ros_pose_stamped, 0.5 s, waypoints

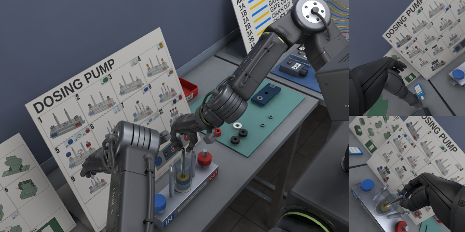R 449 37 199, 4 1 -100, 97 25 4, 12, tips 12 25 105, 20 50 105, 5 51 106, -9 36 47, -18 35 43. L 438 279 302, 0 0 -100, -100 0 0, 81, tips 13 10 103, 18 -89 104, 3 -90 105, -11 -90 102, -24 -88 86. Base. Camera -7 587 934, 50 -56 -66, -76 -65 -2
right_pose: {position: {x: 0.4488, y: 0.0373, z: 0.1995}, orientation: {x: 0.614, y: 0.789, z: 0.017, w: 0.012}}
right_gripper: {position: 0.0122}
right_thumb: {thumb_x: 0.0118, thumb_y: 0.0254, thumb_z: 0.1045}
right_index: {index_x: 0.0199, index_y: 0.0496, index_z: 0.1053}
right_middle: {middle_x: 0.0054, middle_y: 0.0508, middle_z: 0.1057}
right_ring: {ring_x: -0.0088, ring_y: 0.0356, ring_z: 0.0473}
right_little: {little_x: -0.0184, little_y: 0.0351, little_z: 0.0427}
left_pose: {position: {x: 0.4379, y: 0.2790, z: 0.3016}, orientation: {x: 0.707, y: -0.707, z: 0.000, w: 0.001}}
left_gripper: {position: 0.0806}
left_thumb: {thumb_x: 0.0126, thumb_y: 0.0104, thumb_z: 0.1033}
left_index: {index_x: 0.0177, index_y: -0.0891, index_z: 0.1042}
left_middle: {middle_x: 0.0034, middle_y: -0.0896, middle_z: 0.1052}
left_ring: {ring_x: -0.0105, ring_y: -0.0901, ring_z: 0.1021}
left_little: {little_x: -0.0237, little_y: -0.0879, little_z: 0.0857}
base: {forward: 0.0000, left: 0.0000, turn_left: 0.000}

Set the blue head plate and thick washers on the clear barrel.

right_pose: {position: {x: 0.4591, y: -0.1618, z: 0.1737}, orientation: {x: 0.647, y: 0.762, z: -0.006, w: 0.026}}
right_gripper: {position: 0.0529}
right_thumb: {thumb_x: 0.0125, thumb_y: 0.0065, thumb_z: 0.1047}
right_index: {index_x: 0.0199, index_y: 0.0715, index_z: 0.1053}
right_middle: {middle_x: 0.0054, middle_y: 0.0722, middle_z: 0.1057}
right_ring: {ring_x: -0.0087, ring_y: 0.0342, ring_z: 0.0549}
right_little: {little_x: -0.0175, little_y: 0.0330, little_z: 0.0490}
left_pose: {position: {x: 0.4378, y: 0.2779, z: 0.3020}, orientation: {x: 0.707, y: -0.707, z: 0.000, w: 0.001}}
base: {forward: 0.0001, left: 0.0000, turn_left: 0.000}
